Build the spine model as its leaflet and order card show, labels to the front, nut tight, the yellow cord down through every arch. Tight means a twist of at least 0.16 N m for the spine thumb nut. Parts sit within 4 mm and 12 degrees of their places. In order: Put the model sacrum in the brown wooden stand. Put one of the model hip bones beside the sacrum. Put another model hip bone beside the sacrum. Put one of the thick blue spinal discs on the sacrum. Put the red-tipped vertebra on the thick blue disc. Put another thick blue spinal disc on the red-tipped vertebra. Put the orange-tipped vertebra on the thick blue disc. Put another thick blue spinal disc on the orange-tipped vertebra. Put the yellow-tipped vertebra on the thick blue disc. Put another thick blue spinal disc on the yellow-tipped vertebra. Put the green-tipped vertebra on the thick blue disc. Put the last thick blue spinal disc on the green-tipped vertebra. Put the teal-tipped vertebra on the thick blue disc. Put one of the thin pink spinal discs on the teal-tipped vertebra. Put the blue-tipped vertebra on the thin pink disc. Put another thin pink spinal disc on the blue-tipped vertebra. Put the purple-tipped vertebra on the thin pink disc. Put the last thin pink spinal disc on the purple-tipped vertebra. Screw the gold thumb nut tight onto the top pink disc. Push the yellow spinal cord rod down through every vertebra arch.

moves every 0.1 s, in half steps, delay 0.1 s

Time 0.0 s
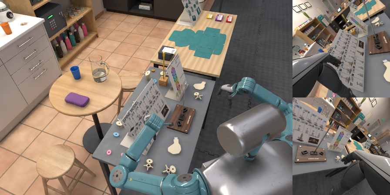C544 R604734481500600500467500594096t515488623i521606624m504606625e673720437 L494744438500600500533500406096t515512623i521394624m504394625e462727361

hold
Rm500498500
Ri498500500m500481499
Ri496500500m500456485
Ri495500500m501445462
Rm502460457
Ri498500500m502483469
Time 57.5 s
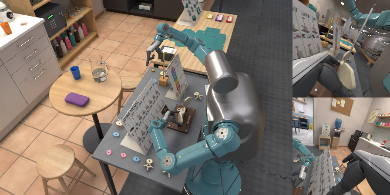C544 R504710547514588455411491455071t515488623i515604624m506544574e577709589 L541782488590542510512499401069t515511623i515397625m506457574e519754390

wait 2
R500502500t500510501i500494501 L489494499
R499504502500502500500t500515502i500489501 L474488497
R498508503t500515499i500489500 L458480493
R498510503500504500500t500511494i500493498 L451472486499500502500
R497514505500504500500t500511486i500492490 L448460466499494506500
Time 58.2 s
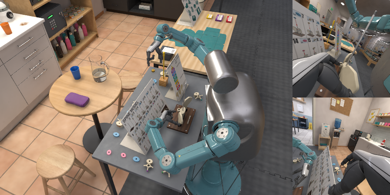C544 R503711547514588455411491456049t515503624i515591626m506544574e577709589 L535778486590543510512499401069t515511623i515397625m506457574e518752391

R496516507501506498500t501510485i501489483 L447448443500488512500
R493520508501508498500t501509488i501490484 L448438421500484516500e493450407
R493524508500508500500i501492491 L450432410499482518500e500442397
R493528512500508500500i500497498 L450430405499480518500e514442398
R493528512503510499500t500502500 L450428405497480517500e524442404
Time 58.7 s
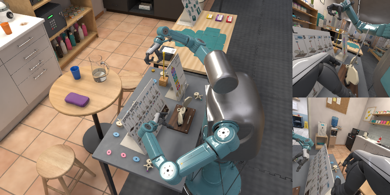C544 R502717549511588454408492462027t516518607i516576607m506544574e580710590 L521764469581554522525501403069t515511623i515397625m506457574e516741372

R491528511503510499500t500504499i500498499m500500499 L453430405497480517500e529444411
R490528510500510500500t500502500i500498500m500500501 L453432405496480519500e534446418
R491524511500510500500i500497500m500499500 L452432406495480518500e538448427
R495520509501508498500t501504499i501495499m500500498 L452428406495480518500e541448438
R494518506501506498500t501500500i500501500m500500501 L452430406493480517500e542452446
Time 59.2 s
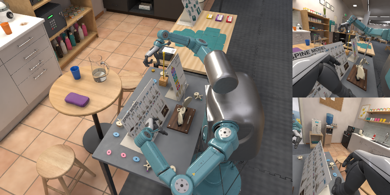C544 R499724552508589455405493470023t516520606i517573607m506543574e583712591 L507745444565568534543503410069t515511623i515397625m506457574e525726349

R494516506500506500500t500499500i500502500m500500501 L452430406493480517500e540456453
R494512506 L452432406493480517500e538460461
R495508504500504500500 L452430406493480517500
R495508504 L452430406490480517500
R498508503501502498500 L452432409488478516500
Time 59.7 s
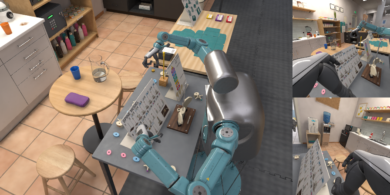C544 R498727554506589454404493474023t516520606i517573607m506543574e584712591 L494727419546579540559506420069t515511623i515397625m506457574e536715336

R498506503 L456438416489480515500
R499502502500502500500 L461444423490482513500
R497502501 L468454439492486509500
R500502500 L475466454493490508500
R500502500 L484480471497494505500
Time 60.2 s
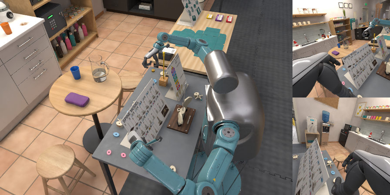C544 R498728554506589454403494475023t516520606i517573607m506543574e584712591 L482712398529587539571508430069t515511623i515397625m506457574e540708334

L491488483498496503500
R499502502 L495492493
L497496496
hold
hold
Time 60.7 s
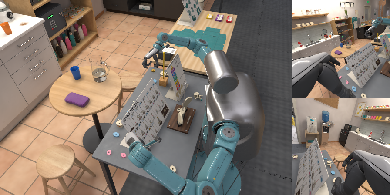C544 R497729555506589454403494475023t516520606i517573607m506543574e584712591 L481710395527588539572508431069t515511623i515397625m506457574e540708334

hold
B499499500
B495494500
B489487500
B483479501
B477471501
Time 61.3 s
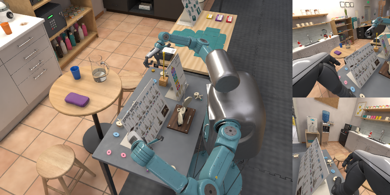C544 R501729558506589454403494475023t516520606i517573607m506543574e587712593 L484710398527588539572508431069t515511623i515397625m506457574e542708336

B472464501
B467459501
B463455501
B461452501
B460450502
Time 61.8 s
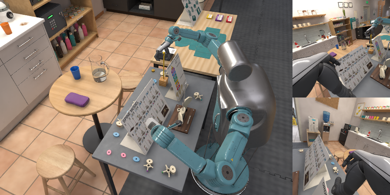C544 R521728577506589454403494475023t516520606i517574607m506543574e606712611 L505710417527588539572508432069t515511623i515397625m506457574e562708354

B459449502
B459449502
B460451501
B462453501
B465457501
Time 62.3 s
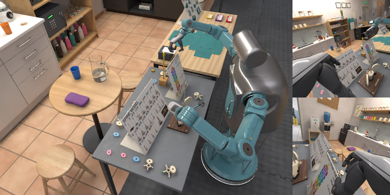C544 R547728601506589454404494474023t516520606i517573607m506543574e631712636 L532710441527588539573508432069t515511623i515397625m506457574e589708378

B469462501
B474468501
B479475501
B485482501
B492489500
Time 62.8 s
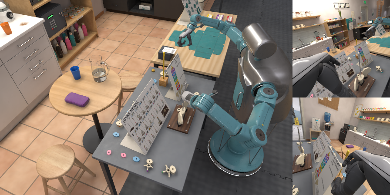C544 R564729617507589454404494474023t516520606i517573607m506543574e649712653 L550710457527588539573508432069t515511623i515397625m506457574e608708396

hold
hold
hold
hold
hold
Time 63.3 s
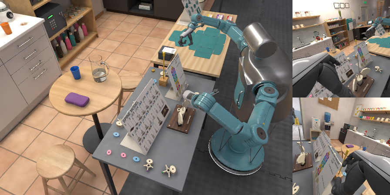C544 R565728618507589454404494474023t516520606i517573607m506543574e652712656 L551710458527588540573508432069t515511623i515397625m506457574e610708398

hold
hold
hold
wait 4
R501512503500502500500
R500530504500506500500
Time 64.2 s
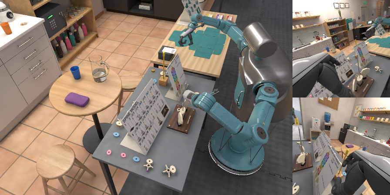C544 R565729618507589454404494474023t516520606i517574607m506543574e652712656 L551710458527588540573508432069t515511623i515397625m506457574e611708398

R500556509501514498500
R500580512501518498500
R500602516501522498500
R499618518502526497500
R499624518502528497500
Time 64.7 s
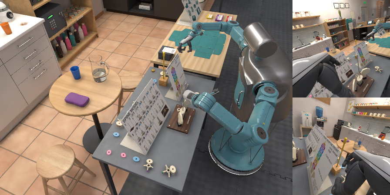C544 R565749621501589455401496489023t516520606i517574607m506543574e658714657 L551710458527588540573508432069t515511623i515397625m506457574e611708398

R501622519502528497500
R501622519502528497500
R499622518501528498500
R499614513501526498500
R500602509501522498500
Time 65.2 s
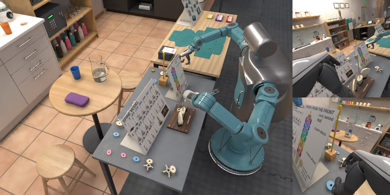C544 R564784626492590456401499516023t516520606i517574607m506543574e660720656 L551710458527588540573508432069t515511623i515397625m506457574e611708398

R497580501501514498500
R497560494501508498500e482520495
R497538494e486510497
R497520496502502501500
R499510497
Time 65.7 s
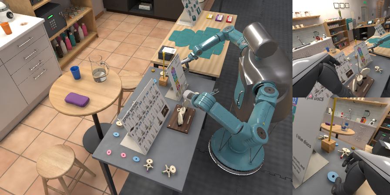C544 R564798626490590457403500523023t516520606i517574607m506543574e657725655 L551710458527588540573508432069t515511623i515397625m506457574e611708398

R499506497
hold
hold
hold
R500508496500506500500
R499516493500510500500
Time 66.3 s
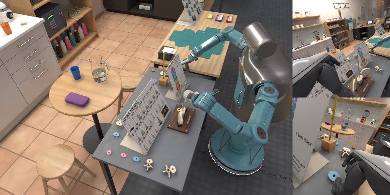C544 R564799625489590457403500524023t516520606i517574607m506543574e656726655 L551710458527588540573508432069t515511623i515397625m506457574e611708398

R498526487500512500500
R497532485500514500500
R495534484
R495528488t500503500i500498500
R498518492t501508500i501492500
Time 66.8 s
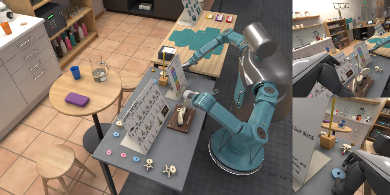C544 R563806622486590459406500533023t516520606i517574607m506543574e655731654 L551710458527588540573508432069t515511623i515397625m506457574e611708398

R500510496t501512500i501489500
Rt501507500i501495500
Rt500499499i500500499m500500499
Rt500501498i501497498m500500497
Rt499503498i500496498
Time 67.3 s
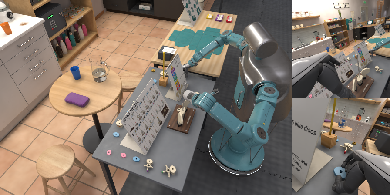C544 R562808621485590459406500533016t517525607i517569608m506543574e654732653 L551710458527588540573508432069t515511623i515397625m506457574e611708398

Rm500500497
Rt500506499i501494499m500500497
Ri501494498m500500497
R500492500m500500497
R500478500m500500497
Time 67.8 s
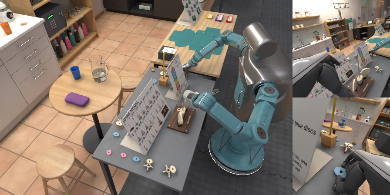C544 R563808621485590459406500533016t517525606i517568608m506543569e654733653 L551710458527588540573508432069t515511623i515397625m506457574e611708398

R499452497498500499500
R502430497499500497500t500506498m500500497
R508408493499500493500
R514390487497502489500
R517380482494502485500m500501498
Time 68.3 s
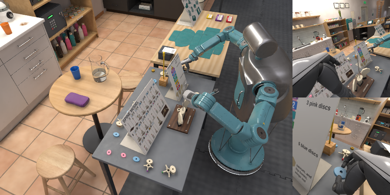C544 R564791620488590458406503534016t517525607i517568607m506544565e657725655 L551710458527588540573508432069t515511623i515397625m506457574e611708398

R520376481495500484500
R519376474495500484500
R520378465496500486500
R515382453497500489500
R511388440498500492500e463486497
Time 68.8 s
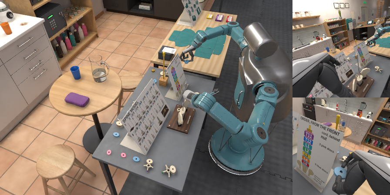C544 R570756611499589455408517535017t517525607i517568607m506545563e658715657 L551710458527588540573508432069t515511623i515397625m506457574e611708398

R507396426497500496500
R505402418500500500500
R503410408500500504500
R500418402501500507500
R497428395502500508500
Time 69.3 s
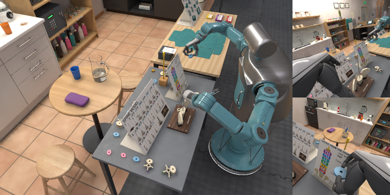C544 R571733591498589455408516535017t517525607i517568607m506545563e645713654 L551710458527588540573508432069t515511623i515397625m506457574e610708398

R493434390501500510500
R487444385503500511500
R484454381501500510500
R478466380502500508500
R473476377502502508500e413458401
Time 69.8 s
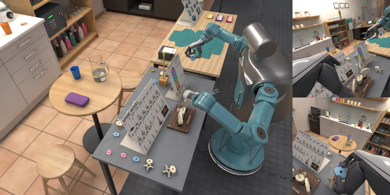C544 R568717561491590457407507536017t517525607i517568607m506545563e617707639 L551710458527588539573508432069t515511623i515397625m506457574e610708398

R468486377
R465492378502502505500
R460500379502502505500
R457508380500502504500e459480390
R459512390500502504500e475468401
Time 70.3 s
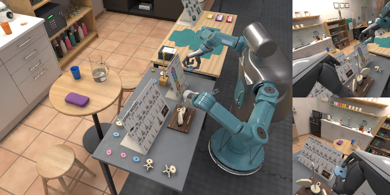C544 R558715529486590459407502538017t517525607i517568607m506545563e597698610 L551710458527588539573508432069t515511623i515397625m506457574e611708398

R462514403500502504500e485474416
R469512425e490490432
R476510445498502503500e493500448
R484508468
R493504484
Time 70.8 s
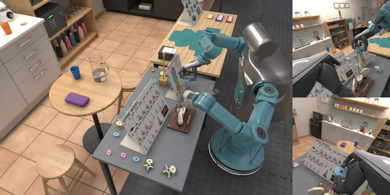C544 R550718508483590460408500540017t517525607i517568607m506545563e593693588 L551710458527588540573508432069t515511623i515397625m506457574e611708398

R496502495
R498502499
hold
hold
hold
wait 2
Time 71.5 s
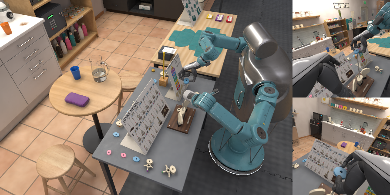C544 R550718507482590460408500540017t517525607i517568607m506545563e592694586 L551710458527588540573508432069t515511623i515397625m506457574e611708398

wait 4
R500498500501496498500
R500498500503492499500
R500502500
R500508500
R500512500
R500512500
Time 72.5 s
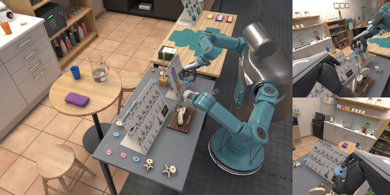C544 R550719507484590460407500536017t517525607i517568607m506545563e592694587 L551710458527588540573508432069t515511623i515397625m506457574e611708398

R500510500
R500510500
R500512500
R500510500
hold
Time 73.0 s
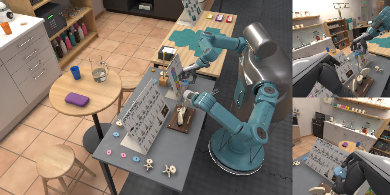C544 R550722507484590460407500536017t517525607i517568607m506545563e592696587 L551710458527588540573508432069t515511623i515397625m506457574e611708398

hold
hold
R500514500
R500530500
R500556500
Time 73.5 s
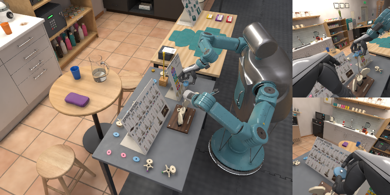C544 R550726507484590460407500537017t517525607i517568607m506545563e592698588 L551710458527588540573508432069t515511623i515397625m506457574e611708398

R500580500e496538507
R503600499e496548507
R503610499e497558505
R500616500e498564503
R500616500e502562501
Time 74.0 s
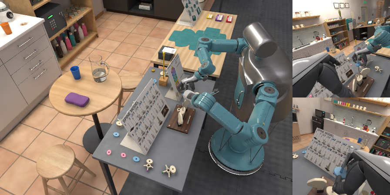C544 R550749507484590460407500537016t517525607i517569608m506545563e591708589 L551710458527588540573508432069t515511623i515397625m506457574e611708398

R502614501e504562500
R502610501e506560497
R500600500e507554495
R501582498e508546493
R501558498e507532495
